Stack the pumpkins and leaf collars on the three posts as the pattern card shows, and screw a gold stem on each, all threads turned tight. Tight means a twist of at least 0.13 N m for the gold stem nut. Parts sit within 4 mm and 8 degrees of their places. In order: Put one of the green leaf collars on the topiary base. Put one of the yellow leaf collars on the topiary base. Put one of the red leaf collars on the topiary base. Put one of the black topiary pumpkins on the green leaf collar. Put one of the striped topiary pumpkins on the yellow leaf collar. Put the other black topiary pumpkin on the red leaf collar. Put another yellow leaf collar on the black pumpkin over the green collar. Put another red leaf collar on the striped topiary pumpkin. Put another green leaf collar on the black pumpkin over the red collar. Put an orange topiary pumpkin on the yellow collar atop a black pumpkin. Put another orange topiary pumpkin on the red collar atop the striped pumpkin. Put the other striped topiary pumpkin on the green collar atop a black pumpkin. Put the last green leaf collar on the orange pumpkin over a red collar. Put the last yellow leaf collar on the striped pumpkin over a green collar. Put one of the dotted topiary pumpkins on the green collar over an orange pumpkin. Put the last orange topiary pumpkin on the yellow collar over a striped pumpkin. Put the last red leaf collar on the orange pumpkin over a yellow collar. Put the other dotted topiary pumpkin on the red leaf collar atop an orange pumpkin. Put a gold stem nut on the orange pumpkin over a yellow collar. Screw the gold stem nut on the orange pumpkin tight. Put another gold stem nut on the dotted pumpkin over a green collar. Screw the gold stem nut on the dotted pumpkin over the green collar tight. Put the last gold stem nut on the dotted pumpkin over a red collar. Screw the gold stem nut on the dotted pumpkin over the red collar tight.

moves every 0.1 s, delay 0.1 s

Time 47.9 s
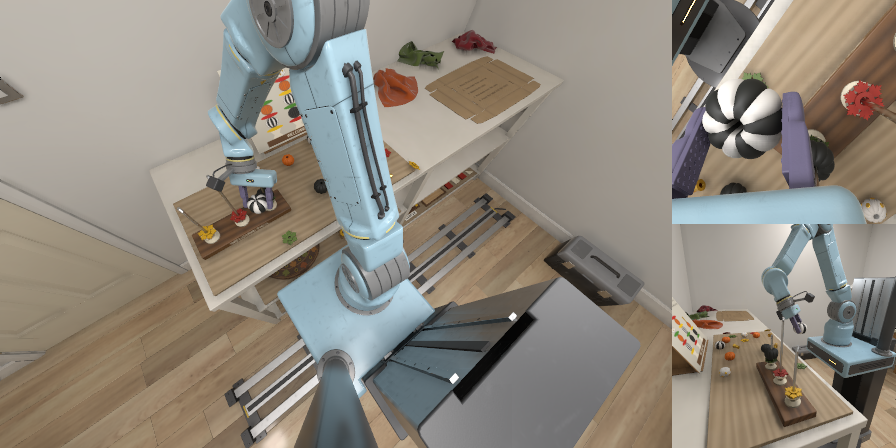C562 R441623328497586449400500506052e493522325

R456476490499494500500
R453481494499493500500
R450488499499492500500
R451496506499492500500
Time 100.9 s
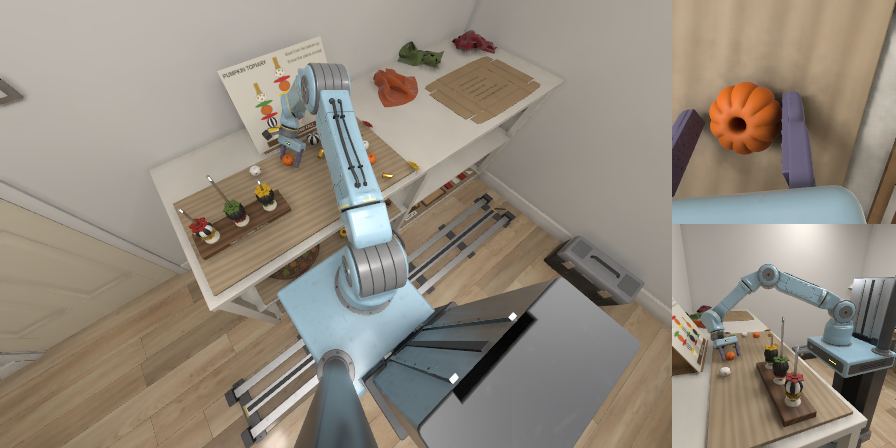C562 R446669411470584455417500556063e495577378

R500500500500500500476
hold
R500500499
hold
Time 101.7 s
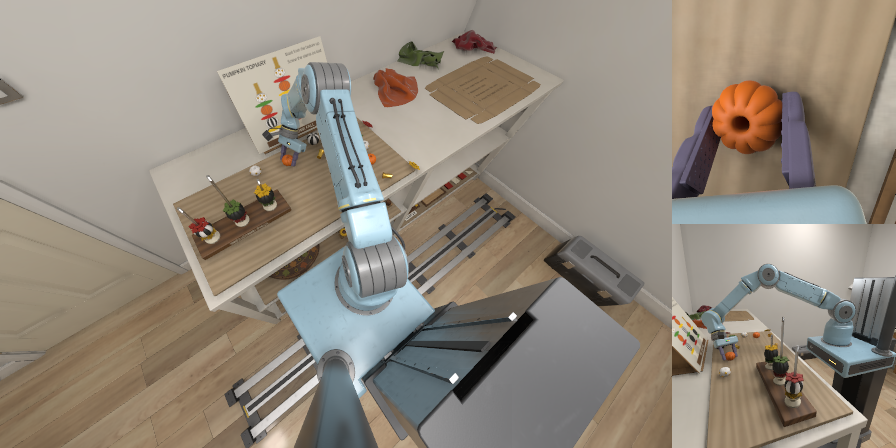C562 R446669411470584455417500556045e495576378

hold
hold
hold
R500491500
R500481499
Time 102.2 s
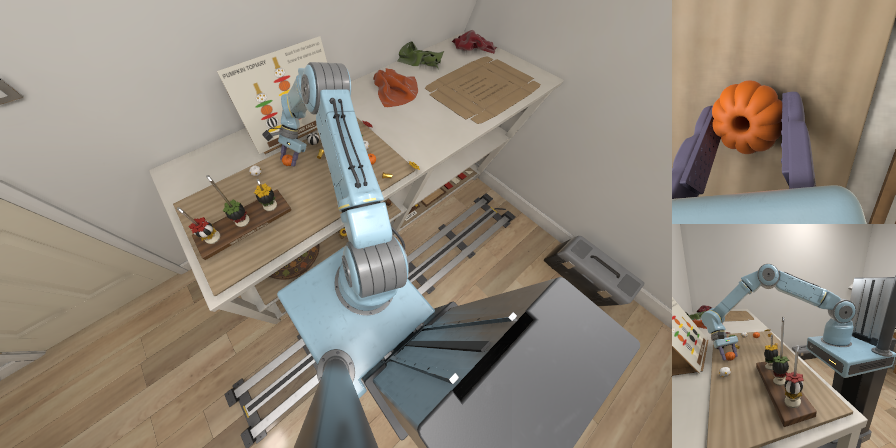C562 R446667411469584455417500556045e495576378

R500471493
R500466485500501500500
R499466473
R499470463499502500500
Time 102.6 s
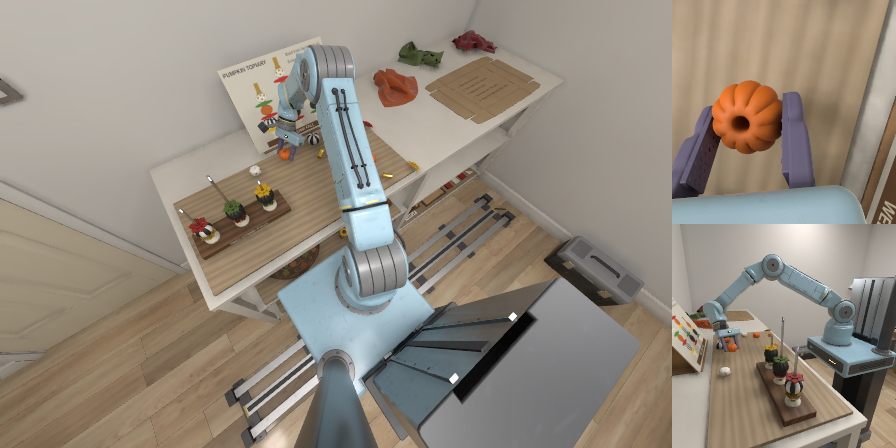C562 R446654405469584456418500557045e496562372

R499472458499502500500
R499471458500502500500e508461473
R499471458
R499471459500502500500
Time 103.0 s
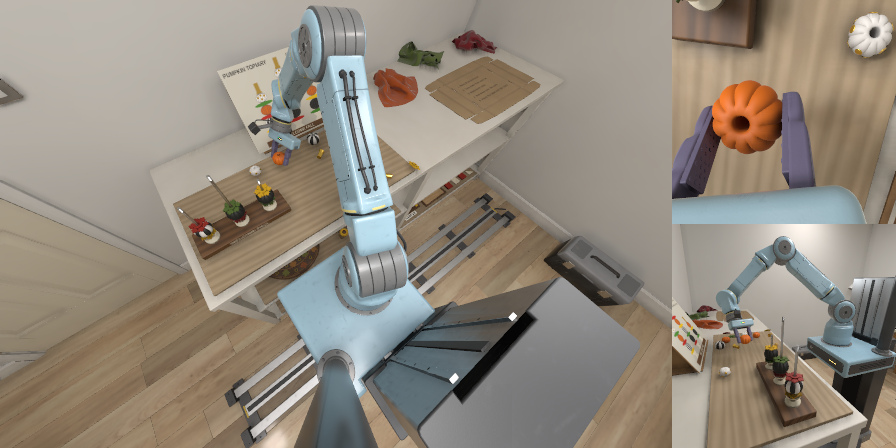C562 R446642387467584457420499559045e499545360

R498471458499502500500
R499471459499502500500
R499474462
R499477466500501500500
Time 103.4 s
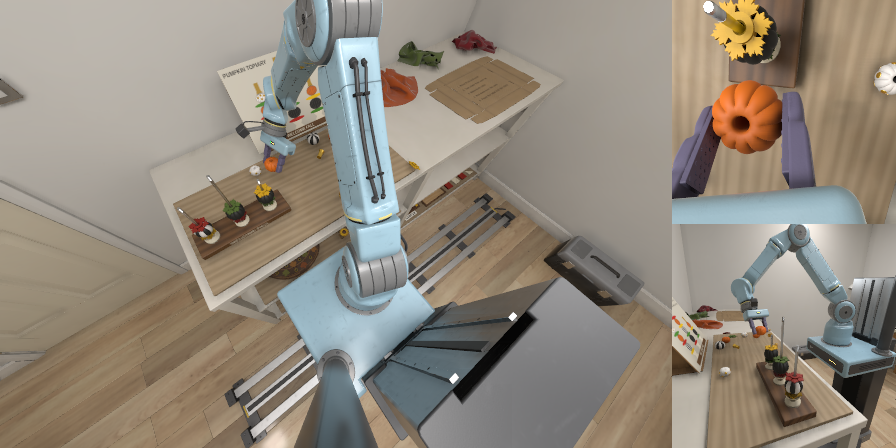C562 R446629369466584457421500562045e502531345

R499482474
R499487482499501500500
R499493491
R500498497
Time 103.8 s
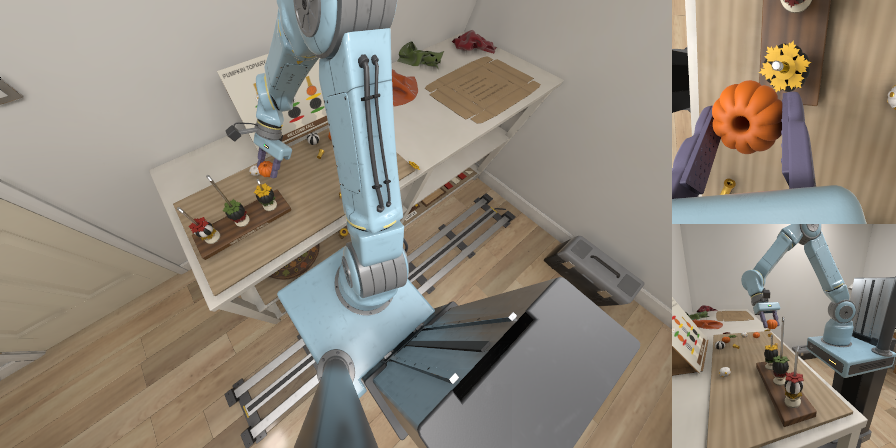C562 R446624360465584457422500563045e503526337

hold
hold
R492500498
R485501496
R482501496
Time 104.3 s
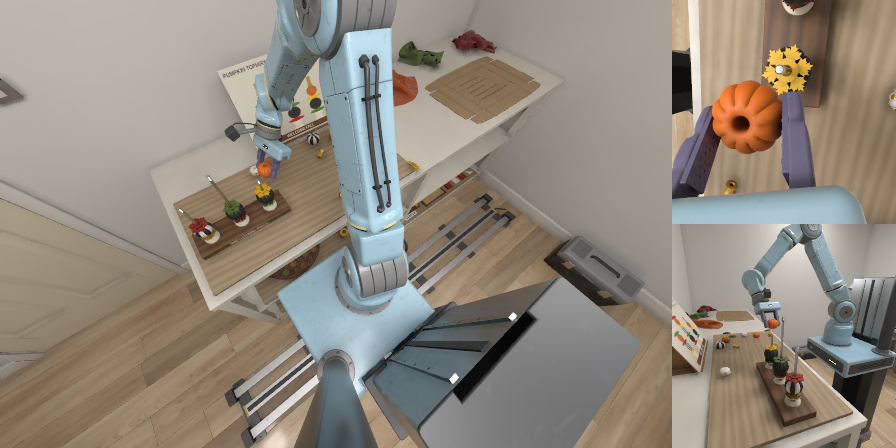C562 R444624360465583457422500563045e502526337

R484500496
R489502497
R493504498
R497505500
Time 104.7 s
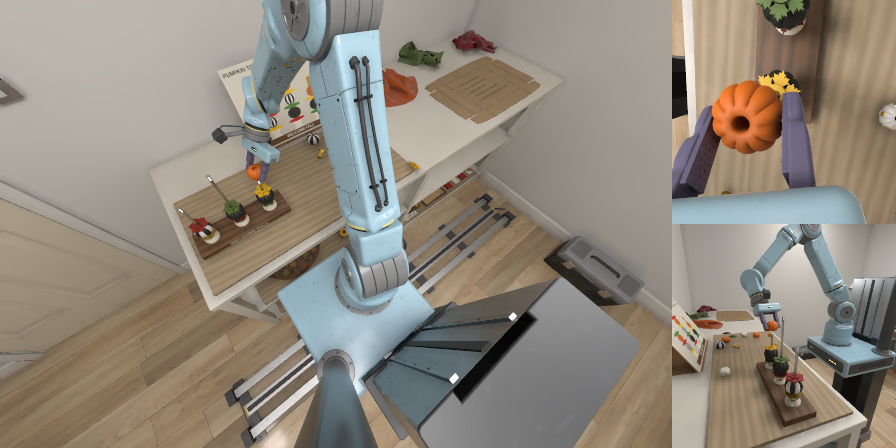C562 R438624358465583457422500563045e498527338

R499506500
R501508500
R501510500
R500512500
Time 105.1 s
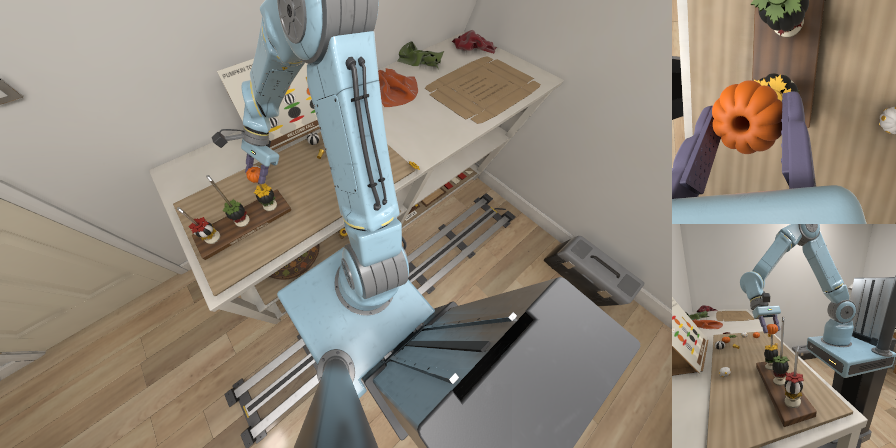C562 R437627358465583457422500563045e498528339

R500515500
R500522500
R500527500
R500521500
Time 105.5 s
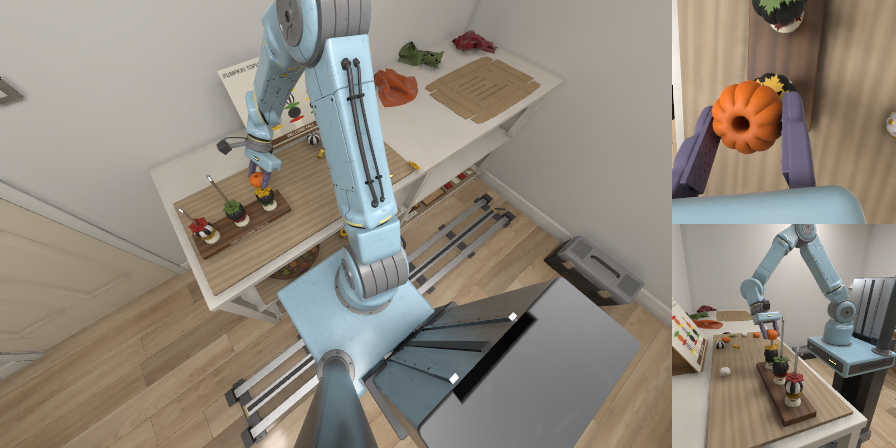C562 R437634358465583457422500563045e496531343

R501510500
hold
R500501500500500500513
hold
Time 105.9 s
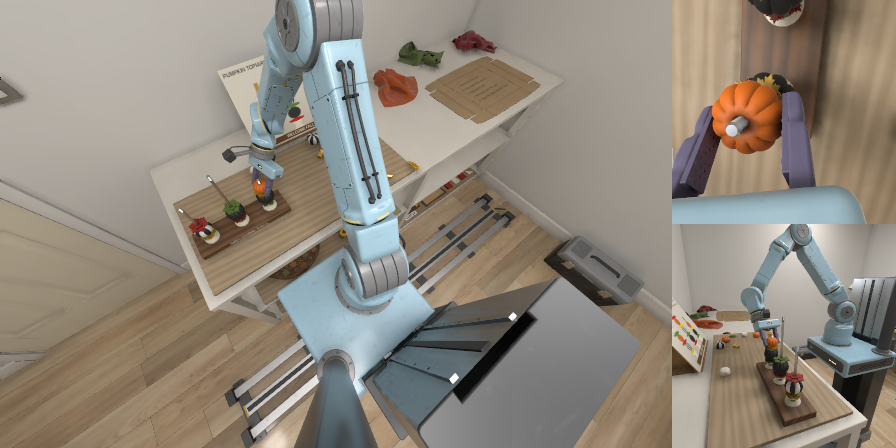C562 R437640358465583457422500563045e495534347

hold
hold
hold
R498499502
R496499503
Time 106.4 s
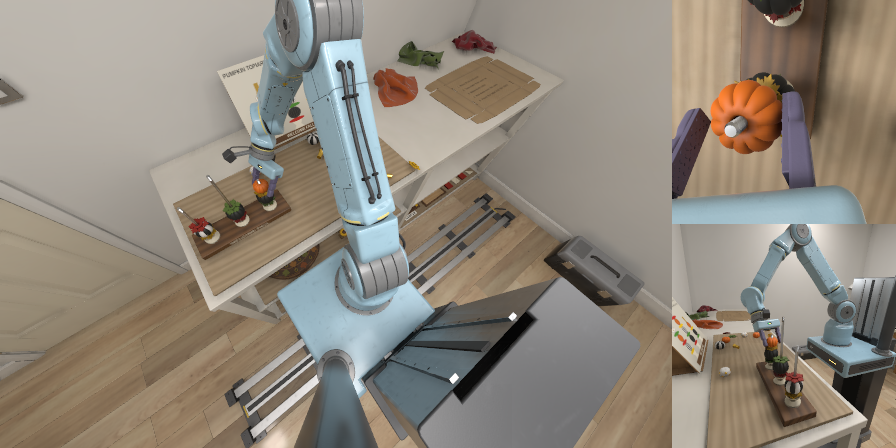C562 R437640358465583457422500563058e495534347

R497500502
hold
hold
R504493504
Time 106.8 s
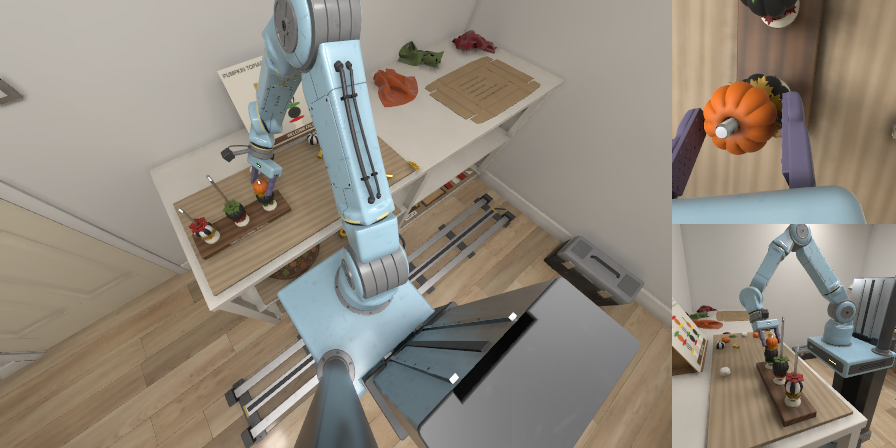C562 R436640359465583457422500563058e494535347

R509486510501499500500
R520484516501497500500
R530488521500494500500e519499504
R539498524499491500500e521504512
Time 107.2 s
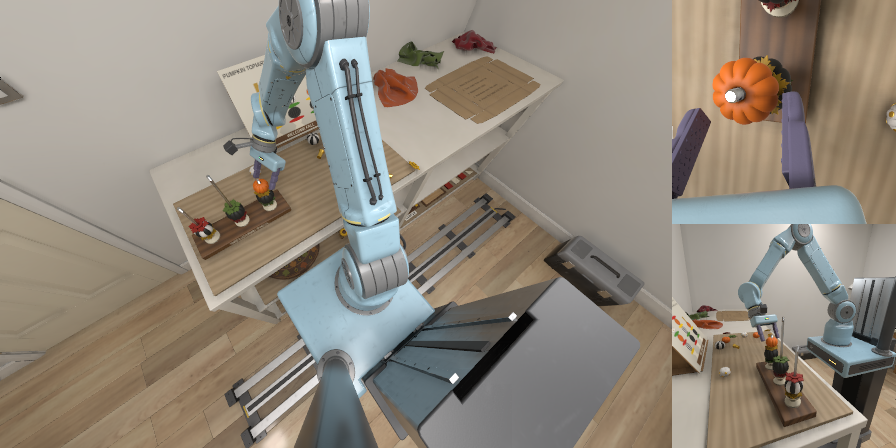C562 R441635363466584457421499561058e497533346

R544507524500489500503e520509517
R546511524500488500500
R547512523500487499504
R546511524500488499500
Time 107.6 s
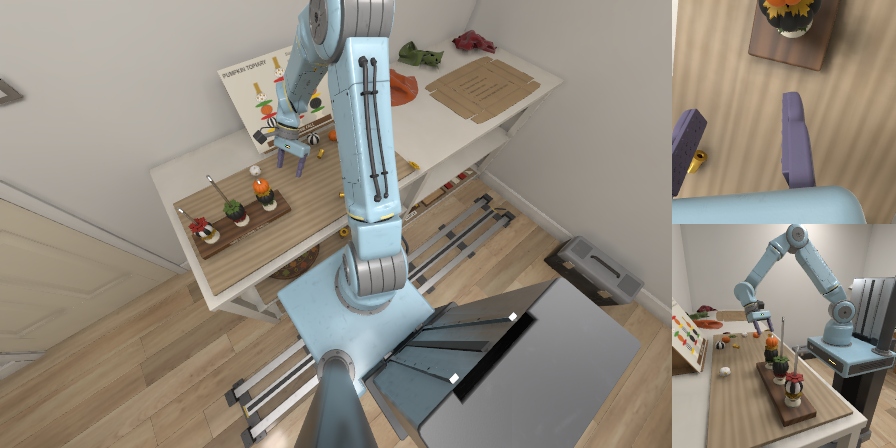C562 R459636373473584452413500548061e506535352

R547511524500488500500
R548511524500488500500
R547511524500488500500
R545511524500488500500
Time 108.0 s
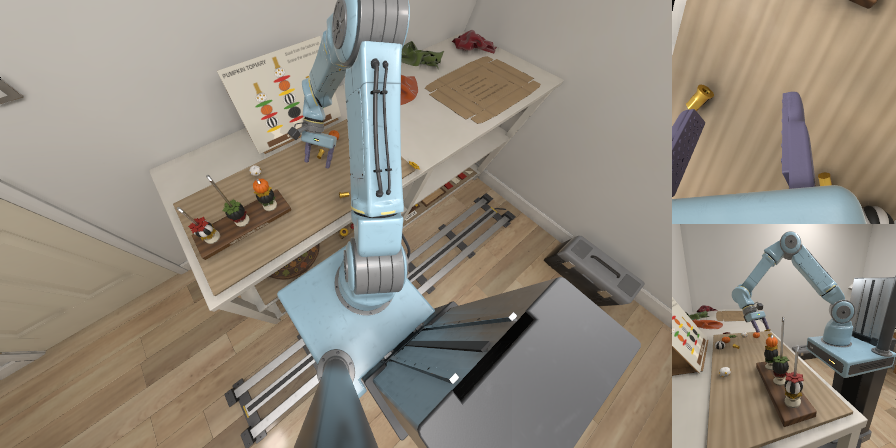C562 R482641385484584448404500529063e516542360

R547511524500488500500
R547511524500488499500
R546510524501488499500
R547510524501488500500e519518513
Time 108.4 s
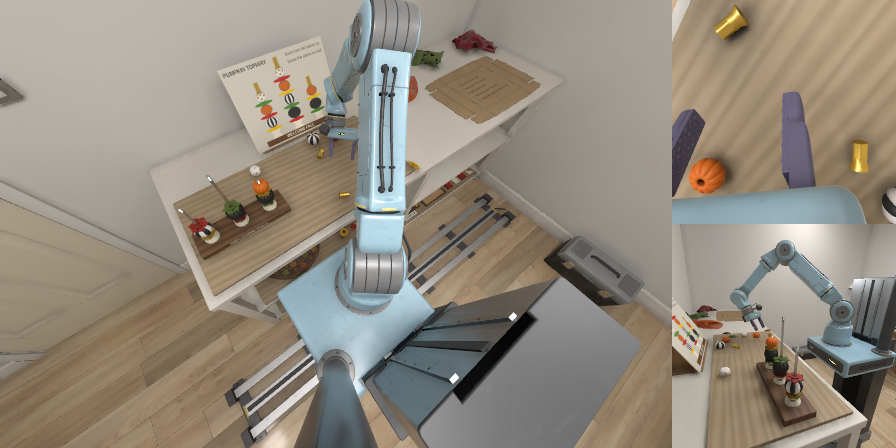C562 R502646396494584446401500512063e523549367

R547510524500488500500e520519513
R543510522500489500500
R536510519500490500500
R524513513500493500500
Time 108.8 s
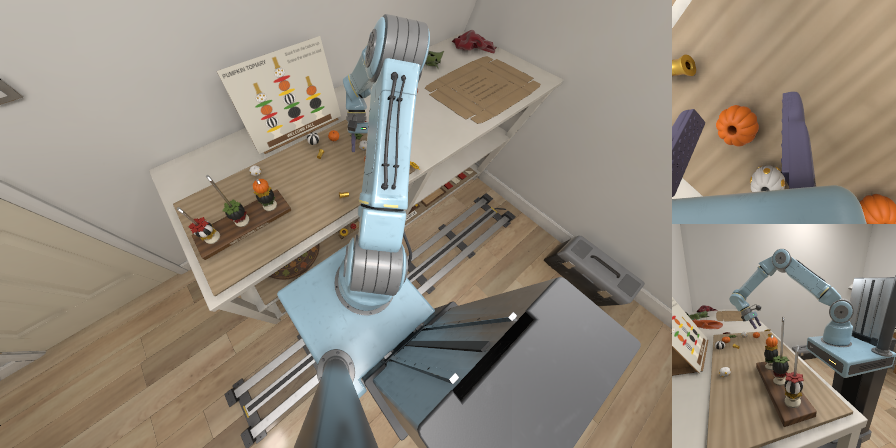C562 R521650406503584445400499494063e530557372

R513516507
R505511503501499499500
hold
hold
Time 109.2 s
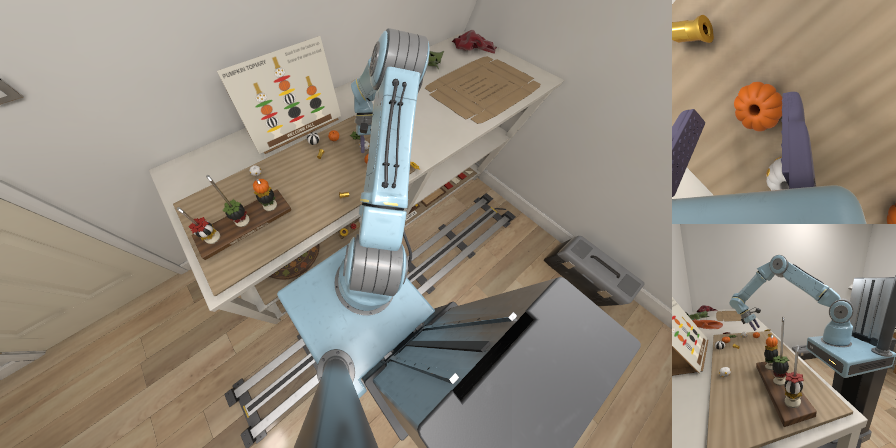C562 R526655409505584446401500490063e531561374

hold
R499511500
R499522500
R499527500
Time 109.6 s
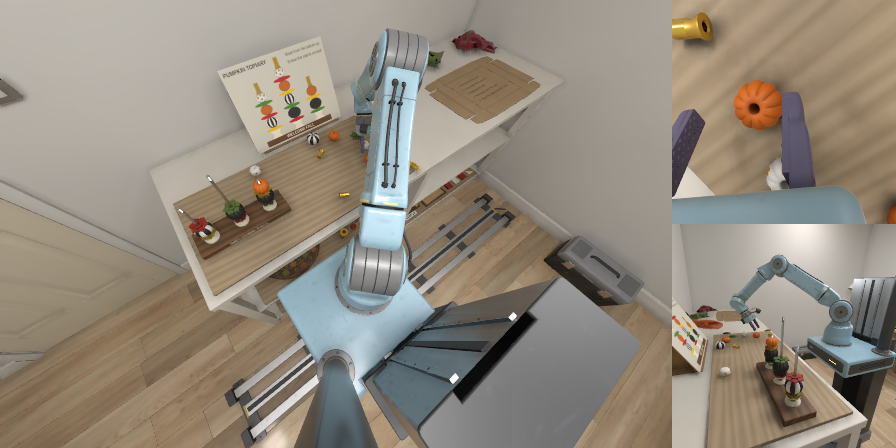C562 R526657409506584446401500490063e531562375

R500523500
R502517500500500500500
R504511500
R505506500
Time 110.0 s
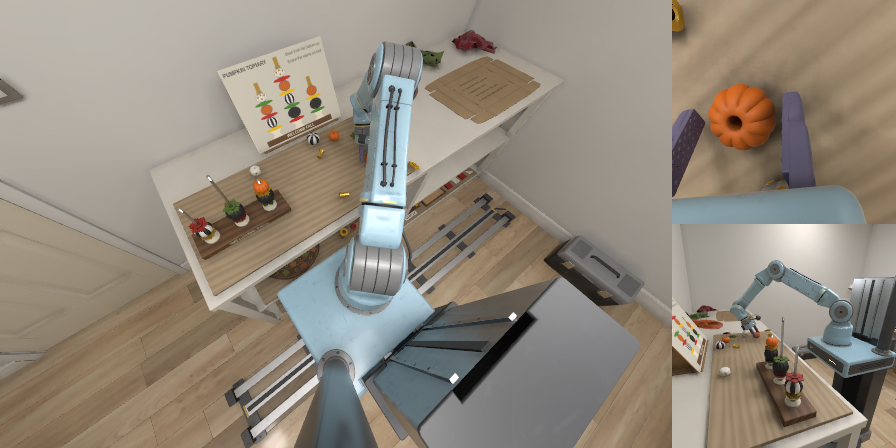C562 R527667409506584446401500490063e531569378

R504503501
hold
R501500500
R501500499500500500476
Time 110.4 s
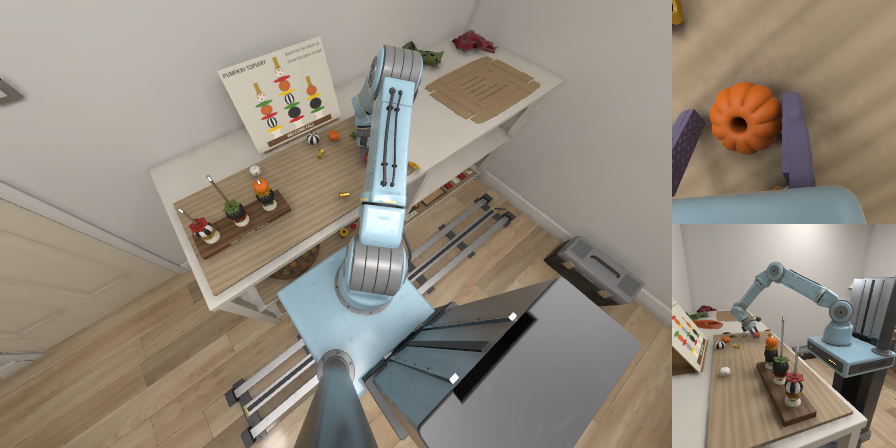C562 R528668409506584446401500489063e532569378

hold
hold
hold
hold
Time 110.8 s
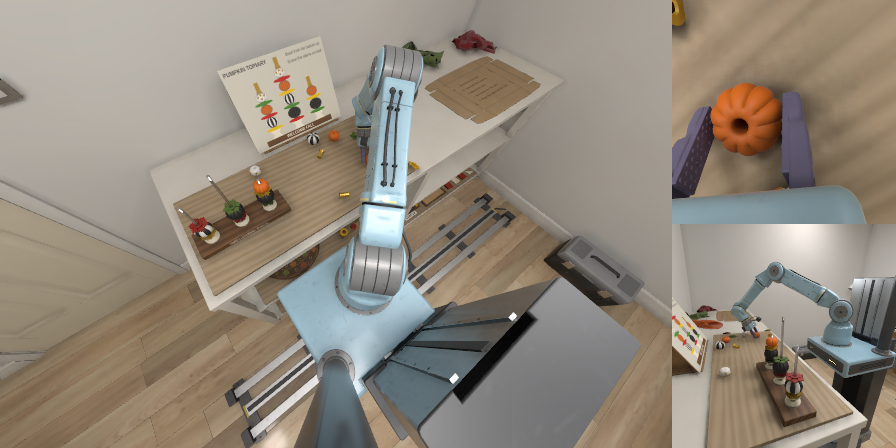C562 R528668409506584446401500489047e532569378

hold
hold
R500500500500500500490
hold
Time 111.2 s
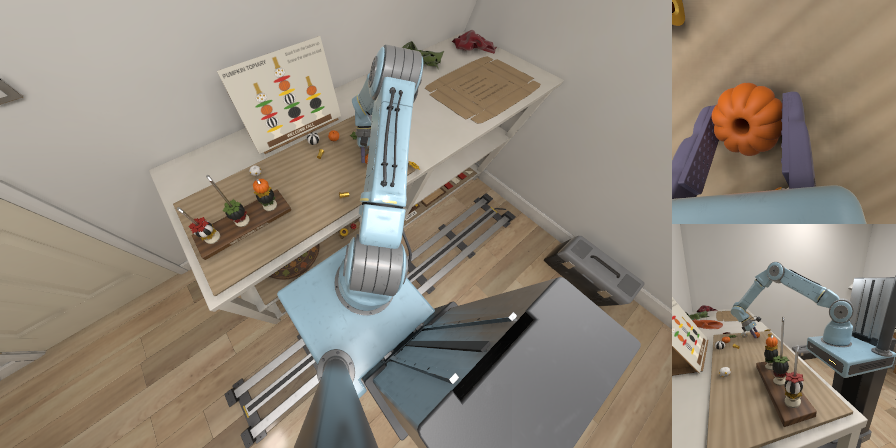C562 R528668409506584446401500489046e532569378

hold
hold
hold
R500490500
R497480499
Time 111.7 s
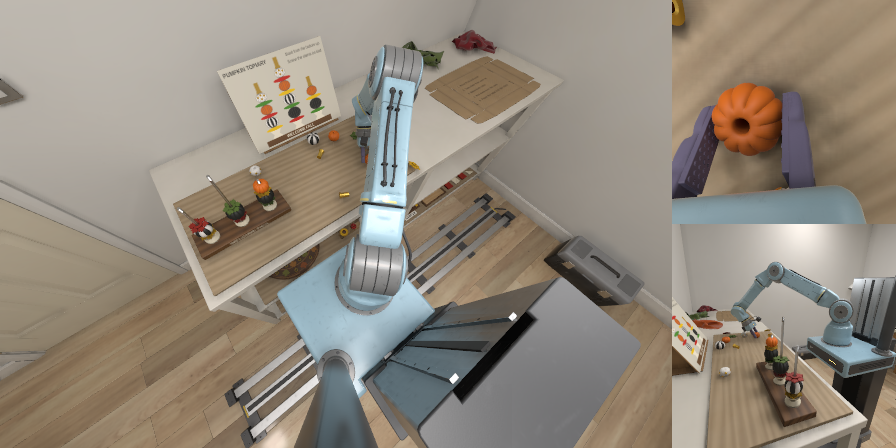C562 R528668409506584446401500489046e532569378

R487472496
R475470491
R463474486500499500500
R455480483500498500500e481481489
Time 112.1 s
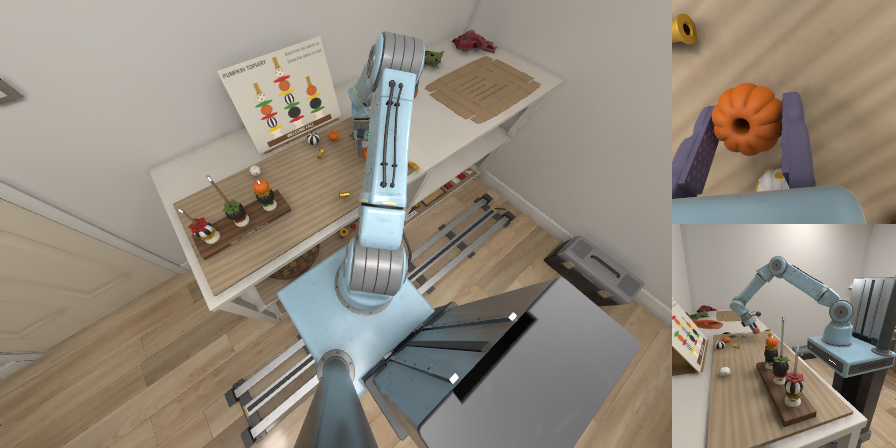C562 R523658407506584446401500490046e529561374

R451485483
R451486482499499500500
R450486482
R450486481500499501500
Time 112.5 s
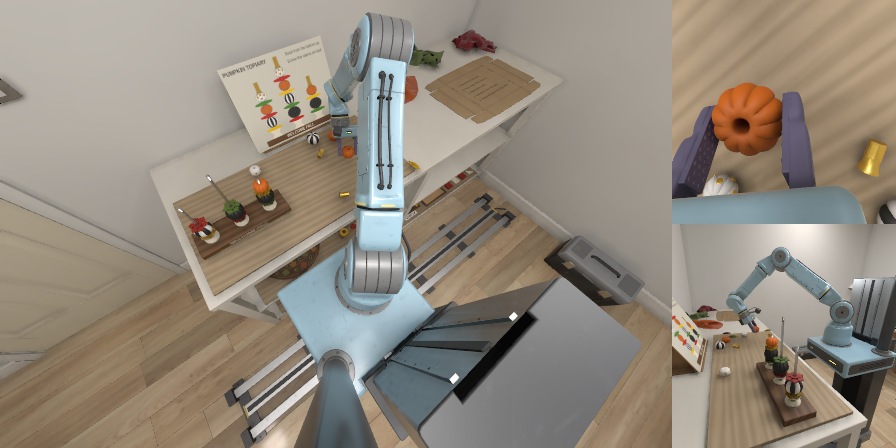C562 R502650399507584446401500488046e520553369

R450486481
R451487481500499500500
R451487482
R450486481500499500500
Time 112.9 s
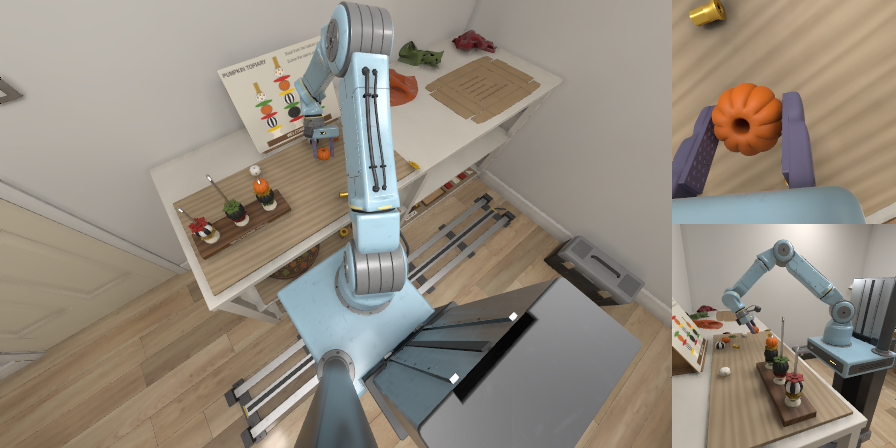C562 R478643390508584446401500486046e506548364

R452486481500498500500e479495492
R451486480
R452487480
R452486480500499501500
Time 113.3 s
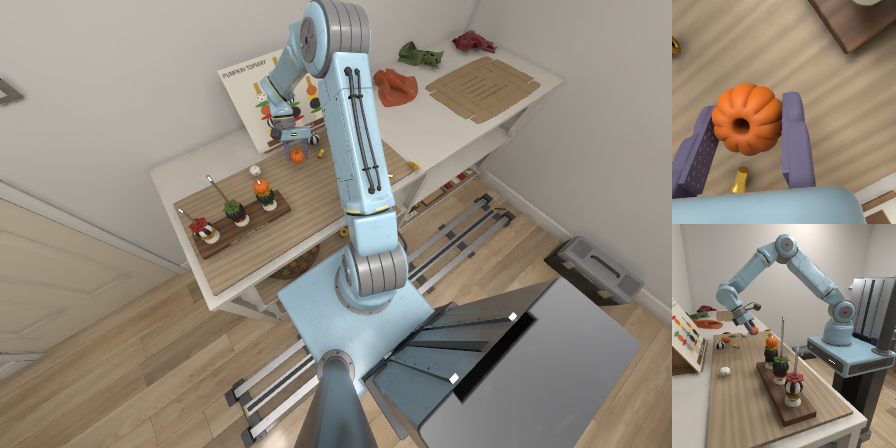C562 R460638382509584447401500484046e498546361

R452486479
R452486478500499500500
R453486477
R453486476500499500500
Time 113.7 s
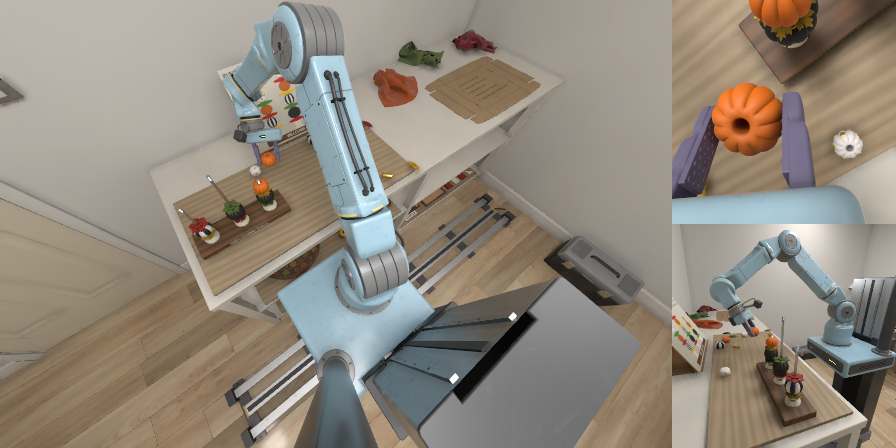C562 R436632372510584447402500483046e485546355

R455485474
R456484471
R459484467500499501500
R462484464e482499486
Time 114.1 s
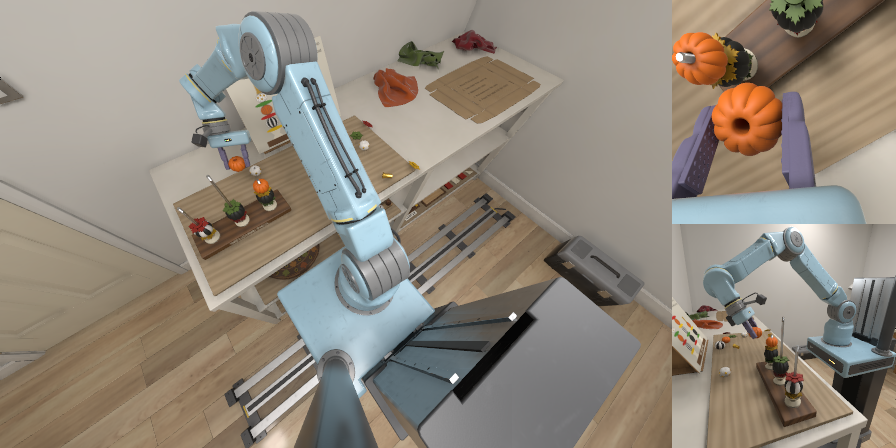C562 R417625359510584447402500482046e474546349

R467483461
R471483459499500500500
R475484460
R480487463
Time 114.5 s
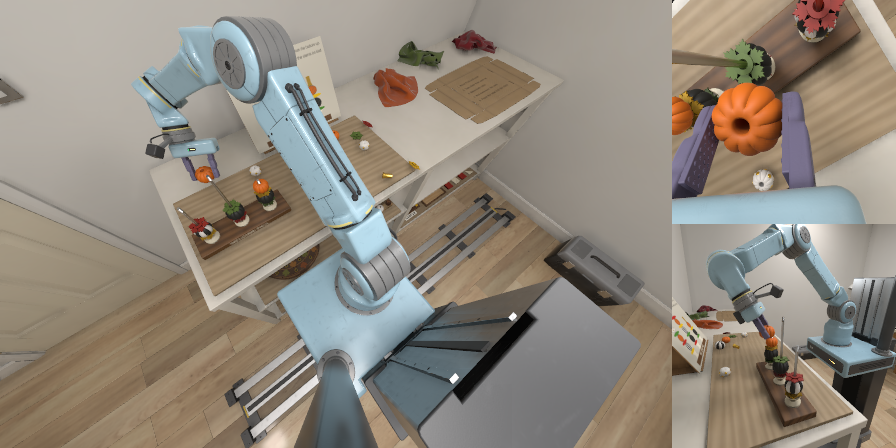C562 R405618344510584447402500481046e469545343

R487489470
R492492479
R496496489
hold
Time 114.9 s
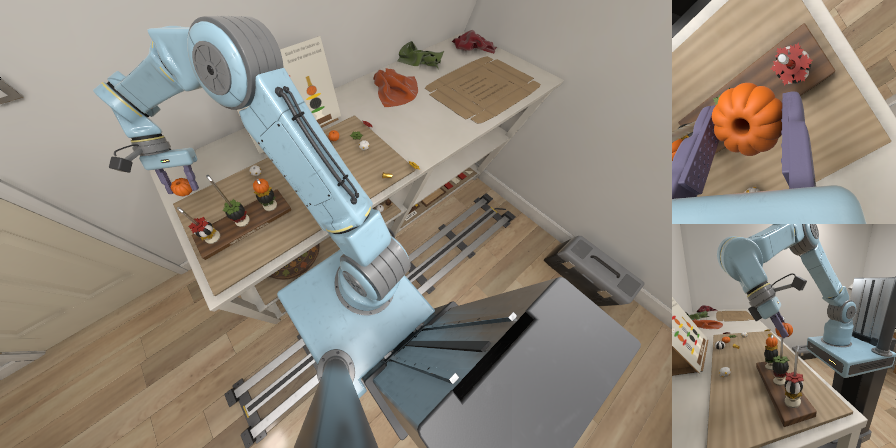C562 R398614331510584447402500481046e466542337

R500500500
hold
R499500499
R497500493
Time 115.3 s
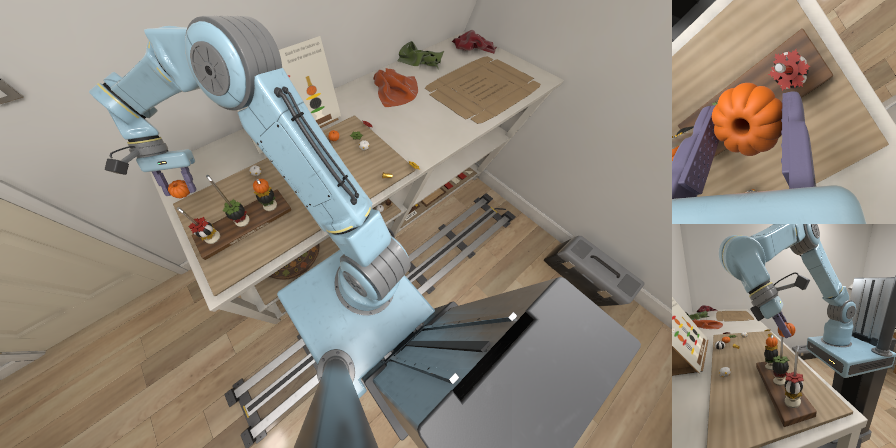C562 R398614330510584447402500481046e466542336

R494501486
R492501483
R492501484
R495502489
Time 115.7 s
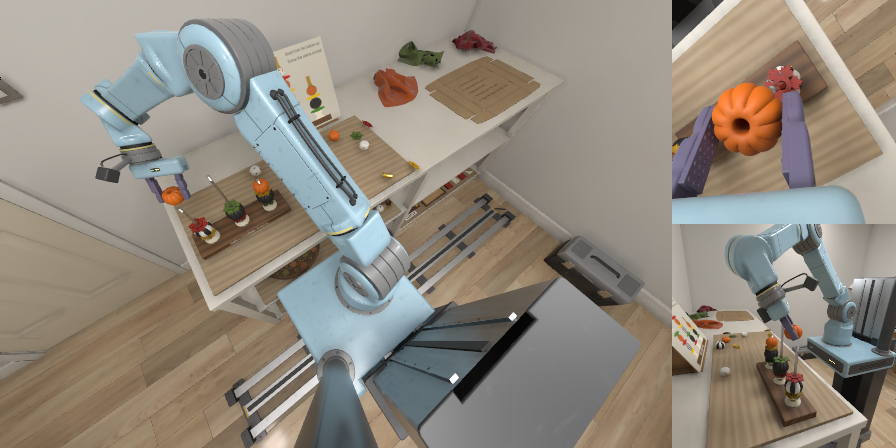C562 R395614324510584447402500481046e464542333

R497504493
R499505497
R500506499
R500508500
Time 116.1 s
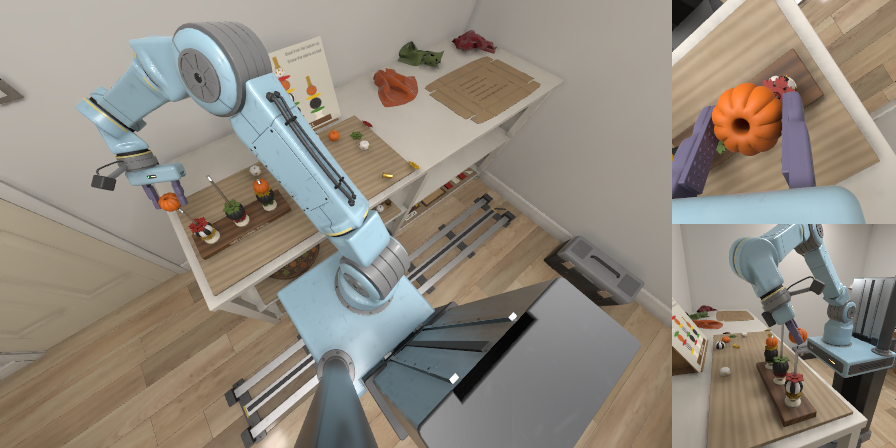C562 R394616322510584447402500481046e463542333

R500510501
R500512500
R500515500
R500523500
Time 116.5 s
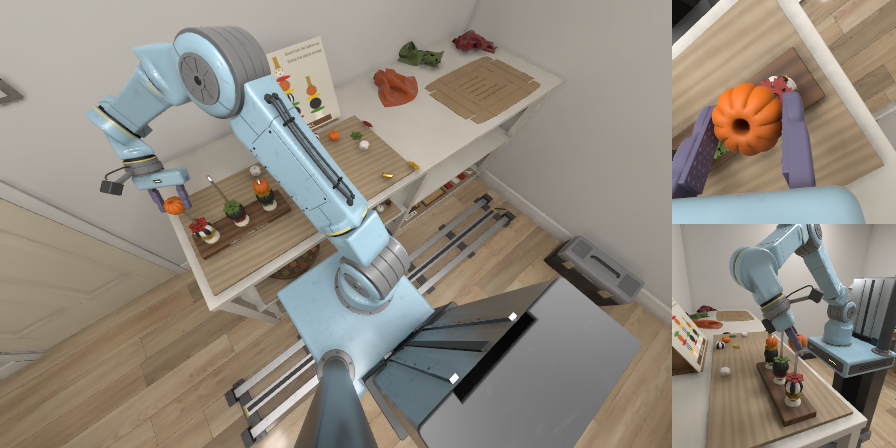C562 R394620322510584447402500481046e462544334

R500530500
R500533500
R500532501
R500526501
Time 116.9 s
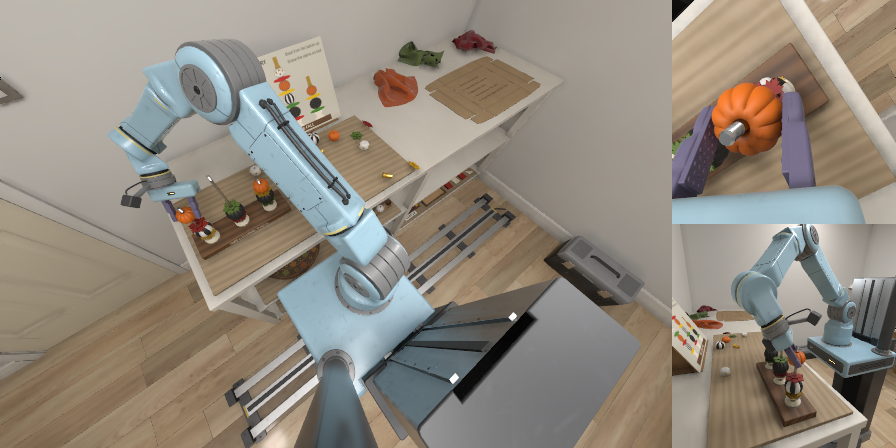C562 R394633322510584446402500481046e459548336

R500518501
R500510501e498507505
R499505501
hold
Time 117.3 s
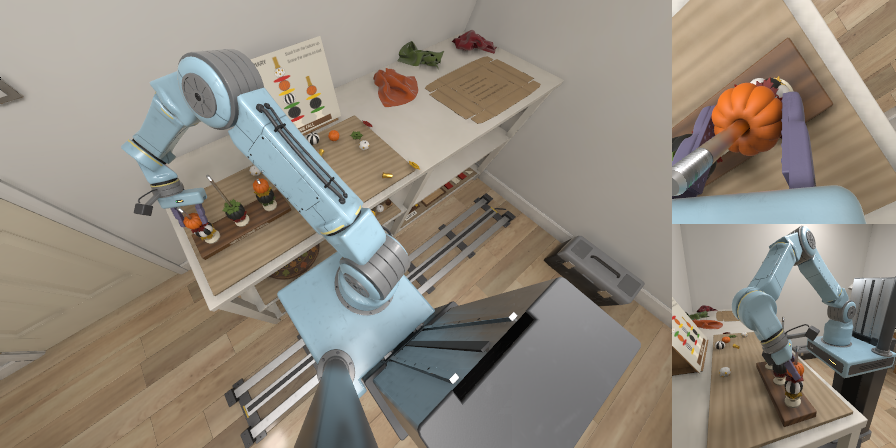C562 R394640322510584446402500481046e457552338

R500501501500500500513
hold
R500500500
hold
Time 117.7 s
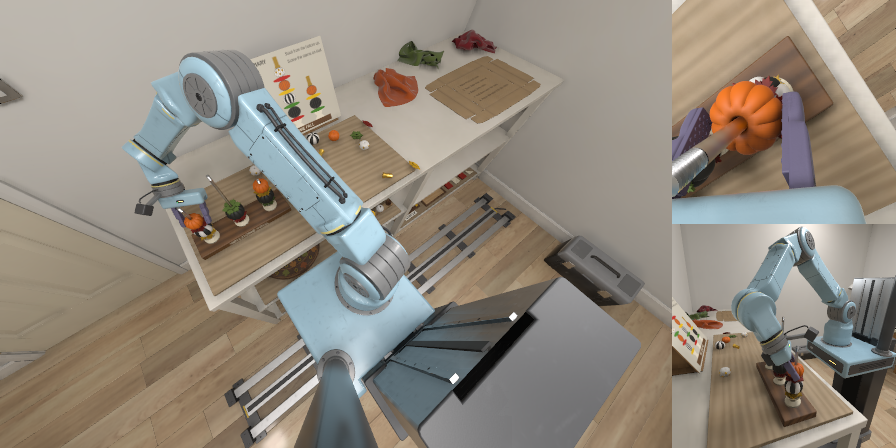C562 R394640322510584446402500481059e457553338

hold
R498500500
R496500499
R496500499
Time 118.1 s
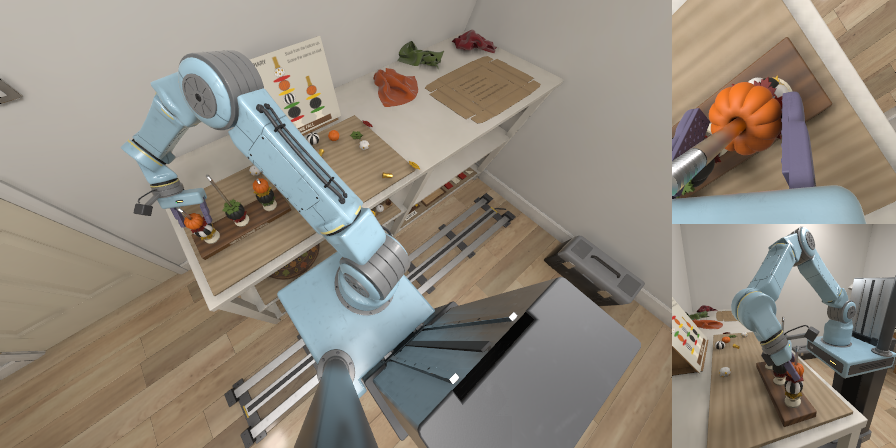C562 R394640322510584446402500481059e456553338

hold
hold
hold
R499493506
R500485513500499500500
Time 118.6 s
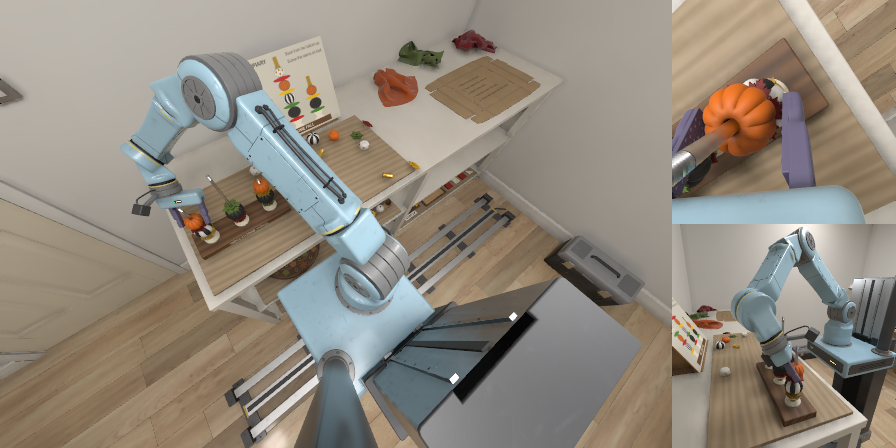C562 R393640322510584446402500481059e456553338

R505483524500496500500
R511486534500493500500
R518495541500490500500
R524502543500488500504
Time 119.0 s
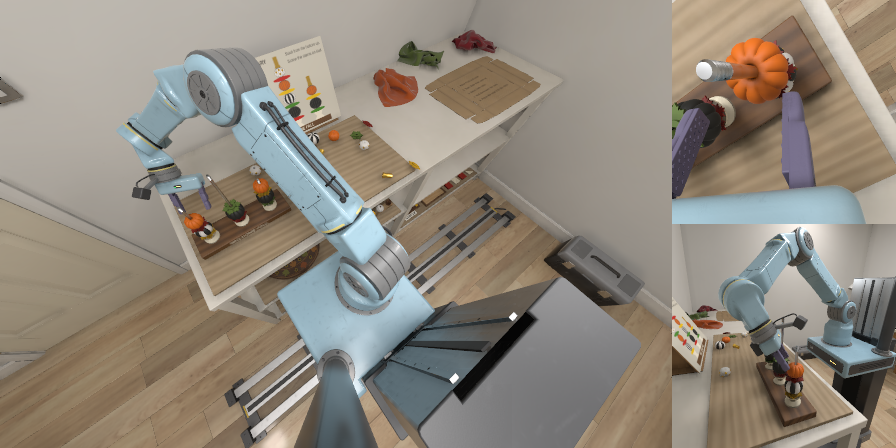C562 R395634331513584447403500475059e458553341

R529507543500487500500
R531507543500487500506
R532508542500487500500
R532508541500487500500
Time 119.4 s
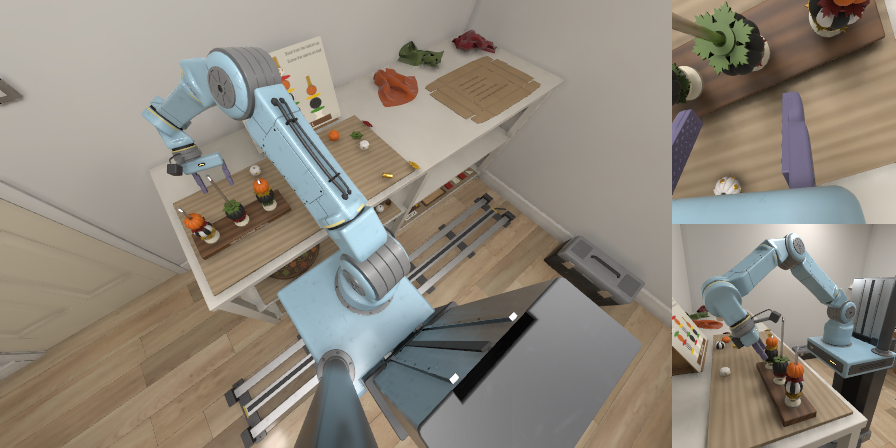C562 R408636352524584451410499456065e464557350

R534508541500487499500
R534508540500487499504e513508517
R534508540500487500500
R534508540501487500500
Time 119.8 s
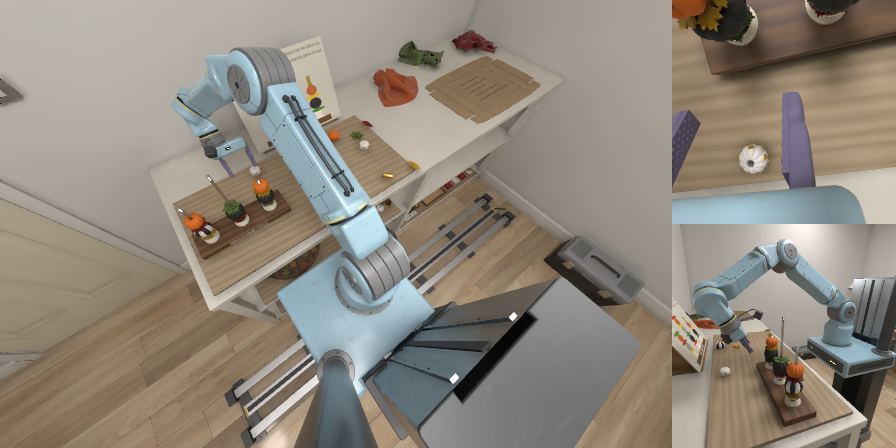C562 R423639370533584456421500439069e470560357

R535507539501487500500
R534508539500487500500
R535508540500487500500
R534507539500487500500
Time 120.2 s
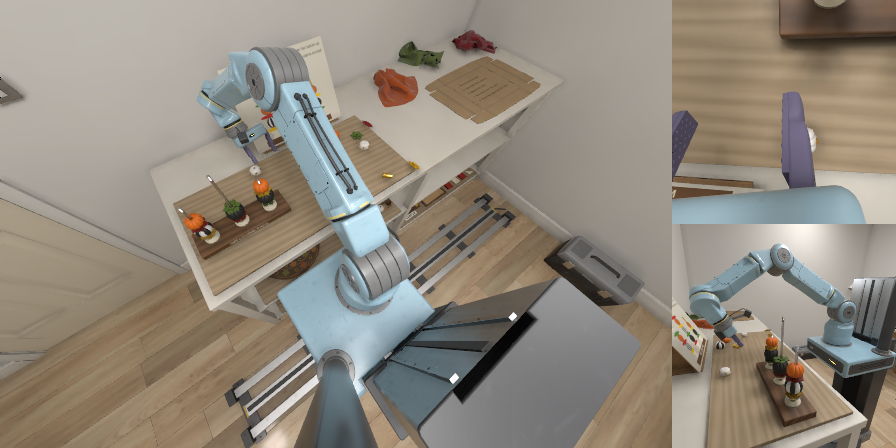C562 R437643388541584464434499425069e474563363

R535507540501487500500
R535508540501487500500
R535508540500487500500e514511513
R535507540500487500500e515511513
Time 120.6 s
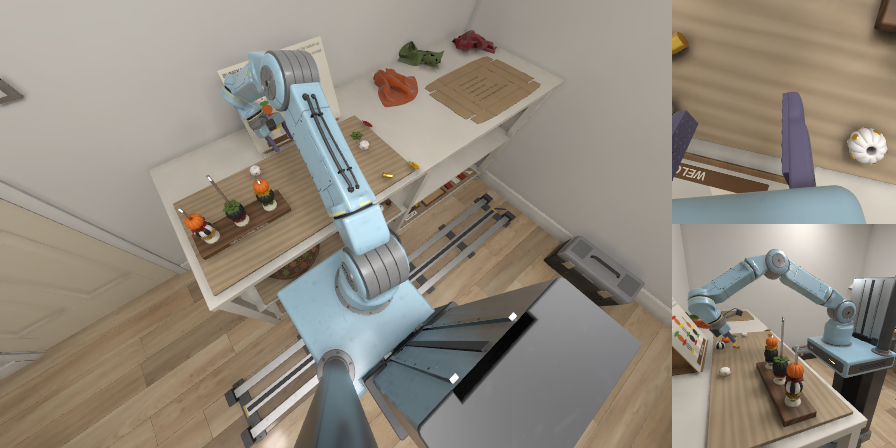C562 R453646405547584473450500413069e480567368

R535507539501488500500e514510512
R534507539501488500500e513511512
R531508536501488500500e512512511
R527510531500490499500e510514510
